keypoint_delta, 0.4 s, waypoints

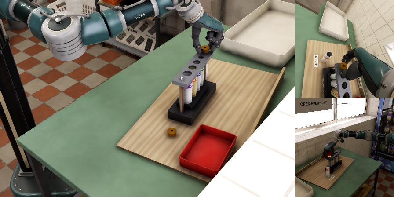R 149 571 978, -2 100 -2, 91 2 41, 28, tips 15 26 125, 24 68 125, 6 69 125, -10 43 56, -22 42 51. Base. Camera 748, -3 61 79, 100 5 0

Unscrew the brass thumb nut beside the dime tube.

R500499499496501544505500462t500497500i500502501m500502500r500498504l500499503 B500500500
